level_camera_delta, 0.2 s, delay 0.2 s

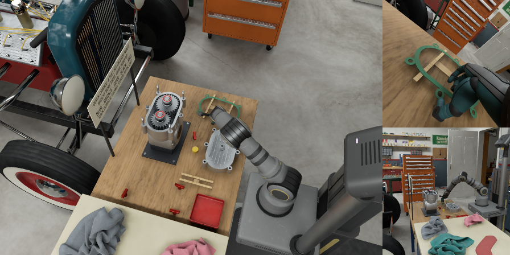R 128 1290 937, -14 99 6, 39 0 92, 25, tips 13 13 90, 13 66 91, 5 36 63. Base. Camera 2028, 1 83 56, 100 -1 0

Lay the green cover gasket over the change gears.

R500512499t500501500i500499500m500500500 B500500500
